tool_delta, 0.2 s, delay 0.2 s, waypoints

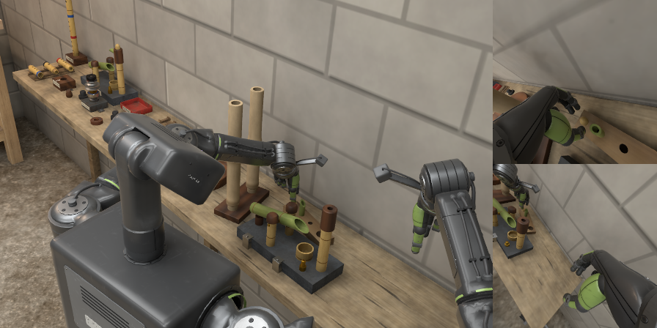R 364 661 798, -2 100 -3, 43 4 90, 46, tips 15 16 124, 24 77 125, 6 77 125, -10 40 66, -22 39 60. L 174 902 1272, 15 99 -1, -9 0 -100, 33, tips 15 -23 124, 24 -71 125, 6 -70 126, -10 -40 66, -22 -39 60. Base. Camera 971, 2 53 85, 100 -4 0

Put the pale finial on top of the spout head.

R500500500499499500501t500500500i500501500m500500500r500500500l500500500 L500500527500500500485t500493500i500508500m500508500r500499499l501500499 B500499500
